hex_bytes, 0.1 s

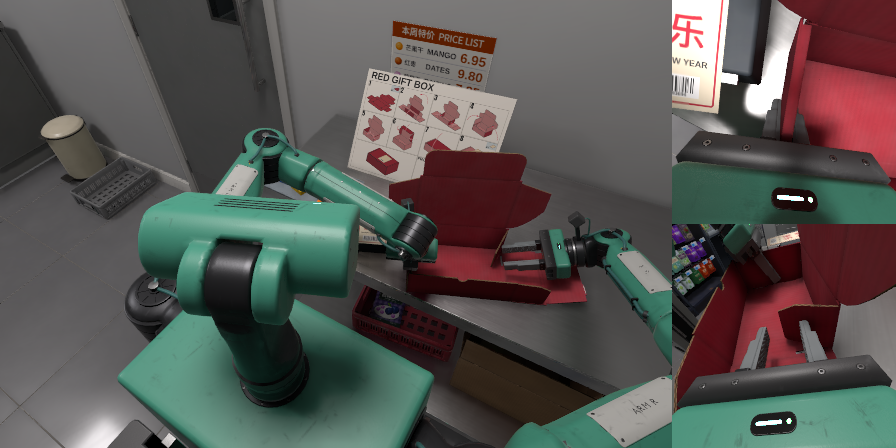R 368 777 607, -94 30 17, 18 0 98, 40. L 140 804 633, 7 90 43, 99 -1 -15, 9. Base. Camera 828, -4 73 69, 100 5 0

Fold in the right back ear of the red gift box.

82C88589777083B82EA24800800800800800800F04800800800
